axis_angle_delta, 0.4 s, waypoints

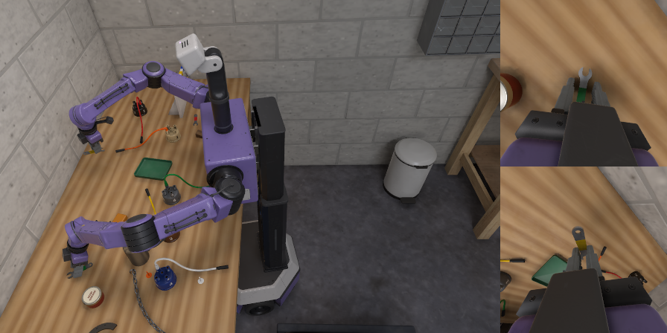R 598 -204 180, 15 -16 -98, 60 -77 22, 14. L 662 261 17, 39 16 -91, 39 -92 0, 36. Base. Camera 51 951 1186, -6 -67 -74, -99 15 -6

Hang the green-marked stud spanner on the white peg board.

right position: 0.0 0.0 0.0; rotation: 0.22 -0.31 -0.92 0.1; gripper: 0.9
left position: 0.0 0.0 -0.1; rotation: -0.94 0.31 -0.15 0.1; gripper: 0.9
base: 0.0 0.0 0.0
